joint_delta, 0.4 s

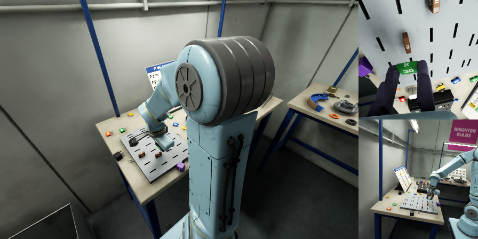R joints 40 5 31 131 -21 40 72, 408 -75 83, 17 -9 -98, 98 11 16, 28. Torso joints 425. Base. Head -38 38. Camera 7 131 562, 61 -49 -62, -62 -78 0

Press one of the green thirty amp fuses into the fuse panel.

R694559465412675590328472 B500500500
